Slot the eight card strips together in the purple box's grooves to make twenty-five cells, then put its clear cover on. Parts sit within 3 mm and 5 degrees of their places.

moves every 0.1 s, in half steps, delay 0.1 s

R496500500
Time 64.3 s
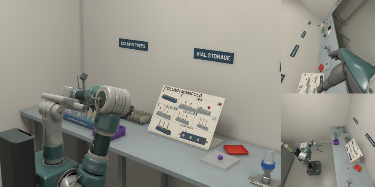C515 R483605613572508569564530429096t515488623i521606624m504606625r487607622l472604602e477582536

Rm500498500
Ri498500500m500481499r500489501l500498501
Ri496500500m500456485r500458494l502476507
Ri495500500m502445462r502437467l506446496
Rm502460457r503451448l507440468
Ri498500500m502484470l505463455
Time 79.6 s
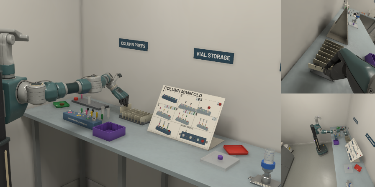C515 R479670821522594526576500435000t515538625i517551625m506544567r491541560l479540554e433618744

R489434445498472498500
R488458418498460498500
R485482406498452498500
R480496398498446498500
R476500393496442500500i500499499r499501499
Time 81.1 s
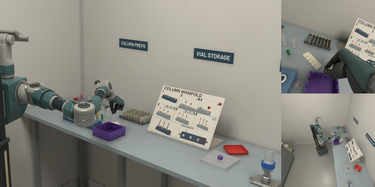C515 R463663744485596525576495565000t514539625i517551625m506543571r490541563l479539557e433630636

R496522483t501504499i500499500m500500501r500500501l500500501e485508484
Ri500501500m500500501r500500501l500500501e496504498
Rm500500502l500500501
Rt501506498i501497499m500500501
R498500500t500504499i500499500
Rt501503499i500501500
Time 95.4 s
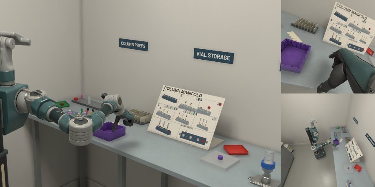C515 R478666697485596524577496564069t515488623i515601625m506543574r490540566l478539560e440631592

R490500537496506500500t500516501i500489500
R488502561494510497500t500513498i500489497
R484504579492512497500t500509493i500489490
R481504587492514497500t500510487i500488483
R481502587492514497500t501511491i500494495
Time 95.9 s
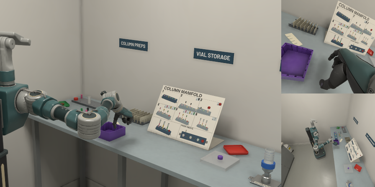C515 R476667711488597521582498558042t515507620i515584619m506543574r490540566l478539560e452625607

R481502587490514497500t500505498i500498500m500500497r500501498l501500498
R481502587490514495500t500502494i500499495m500500499r500500501l501500500
R481502587492514495500t500500497i500499498r500500501
R481502587492512497500t500502497i500499499m500500498r500500498l500500499
R479502586492512497500t500499500i500501500m500500501r500500501l500500501e517474612
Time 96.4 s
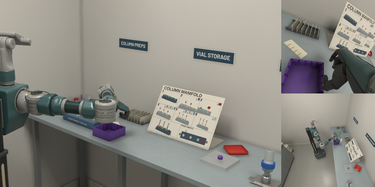C515 R472668735493599514588499547031t516515610i515579611m506543573r490540566l479539559e463619637

R479502586492514497500t500501500i501498498m500500501r500500499l500500499e509472613
R482502585492514495500m500500498r500501498l500500498
R482502585492514497500t500498500i500501500m500500501r500500501l500500501
R482502585492514497500t500501500i500499500m501500500r500500501l501500500
R482504585492514497500t500500497i500501497m500500502r500500502l500500502
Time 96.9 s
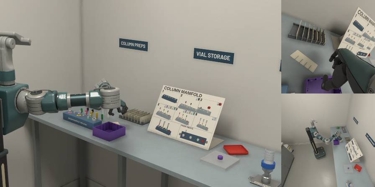C515 R468669761497600506594501534031t516515610i516578610m506543573r490540565l479539559e463613668

R480512578492512497500t499500500i500500499
R483524569492510497500t500501500i500499500m500500498r500500498l500500498
R490550541496506498500t501500498i500501499m500500501r500499500l501500500
R495570514500502498500t501500498r500500501l500500501
R500564498
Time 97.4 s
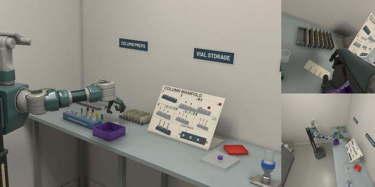C515 R465678775499600500596501526029t516516608i516578608m506543573r490540565l479539559e457616687

R498546496
R496522498
R496506500
hold
hold
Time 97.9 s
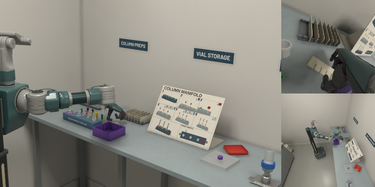C515 R465686775499600501596500527030t516516608i516579607m506543574r490540566l478539560e456619688

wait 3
R498496498e497492506
Re497490506
R496496500
hold
hold
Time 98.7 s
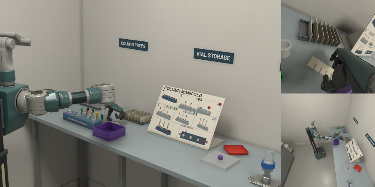C515 R465686775499600501596500527030t516516608i516579607m506543574r490540566l478539560e456618688

R500508498
R504516496498502498500
R502520496
R498520498
R498518498
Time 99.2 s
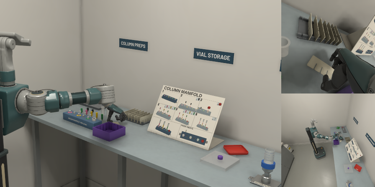C515 R466690775500600500597500526030t516516608i516579607m506543574r490540566l478539560e456619689

R498518498
R496516498
R496516500
hold
R498502498
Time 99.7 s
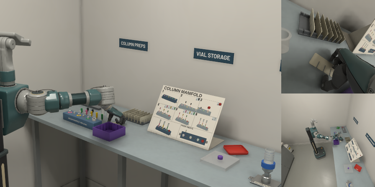C515 R466695775500600500597500526030t516516607i516579607m506543574r490540566l478539560e456621689

hold
hold
R498500500
R498502500
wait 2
Rt500504499i500495500
hold
Rt501505499i501495500
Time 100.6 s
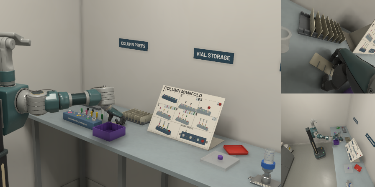C515 R466695775500600500597500526026t516519606i516575607m506543574r490540566l478539560e456622689

Rt501504500i501495500
Ri501495500
Rt500498500i500500501
Rt500500499i500498499m500500499r500500499l501500499
Rt500502499i500497499m500500497r500500497l501500497
Rt500503499i500496499
Rm500500497r500500497l501500497
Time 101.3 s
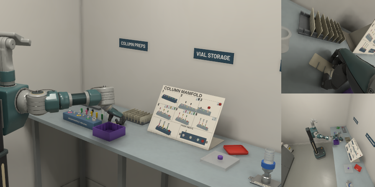C515 R466695775500600500597500526023t517520606i517572607m506543572r490540564l479539558e456622689

Rm500500497r500500497l500500497
Rm500500497r500500497
R498496498m500500497r500500497l500500498
R498488498
R498482500m500500497r500501498l500501498
